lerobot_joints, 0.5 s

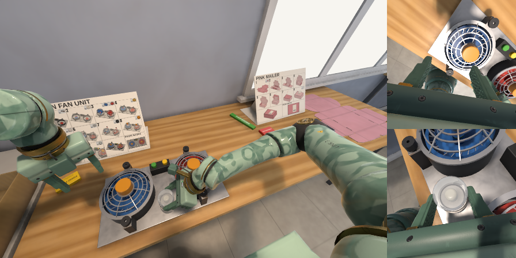R joints 73 40 -105 123 51 -41 35, 357 -10 876, 17 66 -73, 97 -26 0, 55. L joints 122 44 -115 118 129 -90 -61, 416 187 1042, 0 0 -100, 40 -91 0, 70. Torso joints 343. Base. Camera 142 -28 1385, 70 -25 -67, -34 -94 0
{"right_j1.pos": 72.6, "right_j2.pos": 40.5, "right_j3.pos": -104.5, "right_j4.pos": 123.1, "right_j5.pos": 51.2, "right_j6.pos": -40.7, "right_j7.pos": 34.7, "right_grip.pos": 50, "left_j1.pos": 122.1, "left_j2.pos": 43.8, "left_j3.pos": -115.4, "left_j4.pos": 117.9, "left_j5.pos": 129.5, "left_j6.pos": -89.8, "left_j7.pos": -61.2, "left_grip.pos": 64, "t1.pos": 342.6, "forward.pos": 0.0, "left.pos": 0.0, "turn_left.pos": 0.0}

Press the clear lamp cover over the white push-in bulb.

{"right_j1.pos": 72.9, "right_j2.pos": 39.5, "right_j3.pos": -105.0, "right_j4.pos": 122.2, "right_j5.pos": 52.2, "right_j6.pos": -41.8, "right_j7.pos": 34.8, "right_grip.pos": 41, "left_j1.pos": 122.1, "left_j2.pos": 43.8, "left_j3.pos": -115.3, "left_j4.pos": 117.8, "left_j5.pos": 129.6, "left_j6.pos": -89.9, "left_j7.pos": -61.4, "left_grip.pos": 64, "t1.pos": 341.8, "forward.pos": 0.0, "left.pos": 0.2, "turn_left.pos": 0.0}
